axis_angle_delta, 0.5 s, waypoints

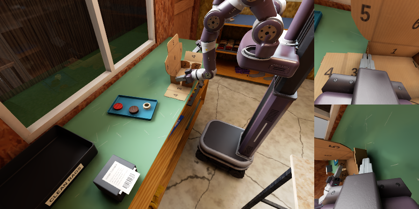R 475 -119 82, 47 61 -63, 7 -74 -67, 0. L 442 202 55, 88 -1 -48, -1 -100 2, 2. Base. Camera 88 1014 648, 40 -61 -68, -86 -52 -4

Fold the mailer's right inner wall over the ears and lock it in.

right position: 0.1 5.9 2.7; rotation: -0.94 -0.32 -0.14 23.2
left position: -0.1 -0.4 -0.3; rotation: 0.74 0.02 -0.67 1.6; gripper: 0.0
base: 0.0 0.0 0.0
